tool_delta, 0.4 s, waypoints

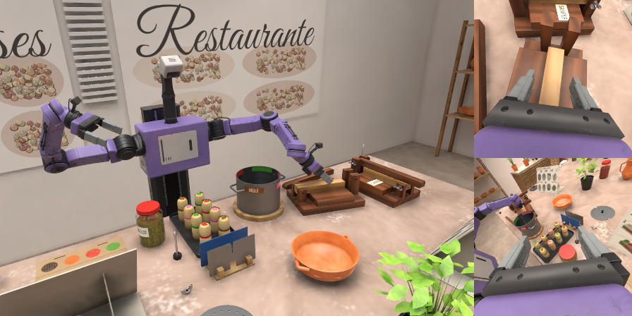R -452 320 1061, 91 40 -12, -18 11 -98, 94. L 387 628 1322, 69 71 16, 22 0 -97, 70. Base. Camera 752, -1 37 93, 100 3 0

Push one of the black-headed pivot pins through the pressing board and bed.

R500500500 L506519426479500521500 B500500500
